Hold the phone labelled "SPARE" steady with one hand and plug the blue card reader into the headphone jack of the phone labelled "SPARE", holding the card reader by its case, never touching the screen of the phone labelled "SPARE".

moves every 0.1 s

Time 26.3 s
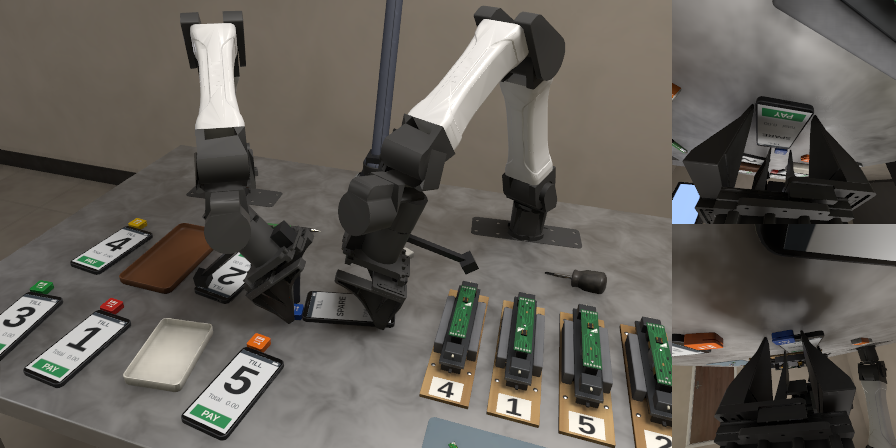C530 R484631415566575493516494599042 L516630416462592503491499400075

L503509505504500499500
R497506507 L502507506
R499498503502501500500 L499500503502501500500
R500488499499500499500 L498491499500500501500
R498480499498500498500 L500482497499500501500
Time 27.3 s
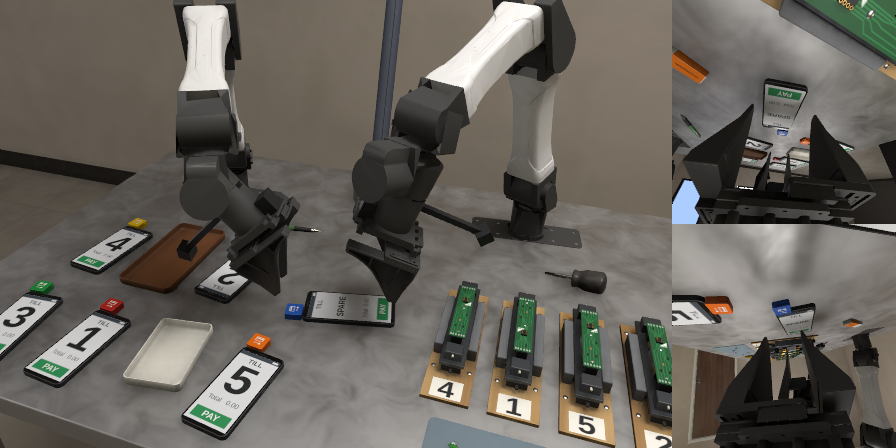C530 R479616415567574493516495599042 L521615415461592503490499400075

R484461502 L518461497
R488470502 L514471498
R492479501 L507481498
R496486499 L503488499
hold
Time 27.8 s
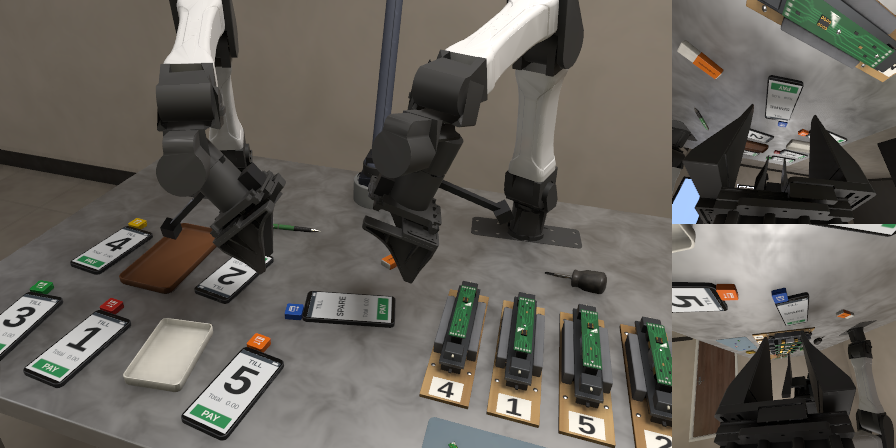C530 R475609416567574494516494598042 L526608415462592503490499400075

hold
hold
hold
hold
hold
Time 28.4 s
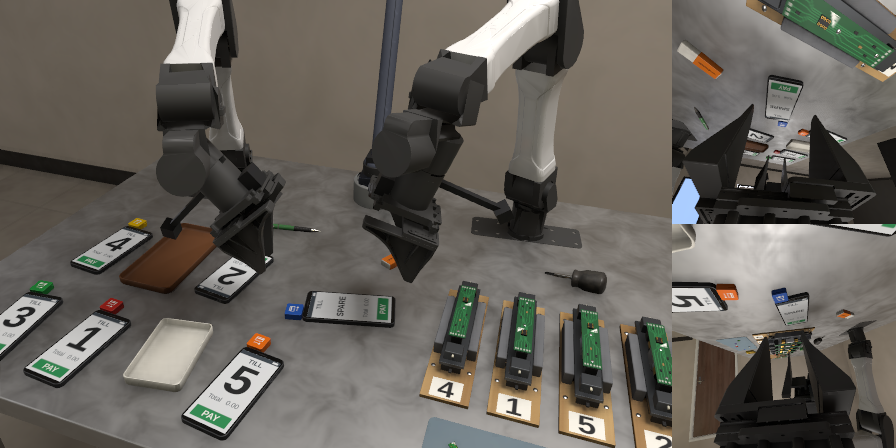C530 R475609416567574494516494598042 L526608415462592503490499400075

hold
hold
hold
hold
hold
hold
hold
hold
hold
hold
hold
hold
hold
hold
hold
hold
hold
hold
hold
hold
hold
hold
hold
hold
hold
hold
hold
hold
hold
hold
hold
hold
hold
hold
hold
hold
hold
hold
hold
hold
hold
hold
hold
hold
hold
hold
hold
hold
L500493499
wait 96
done
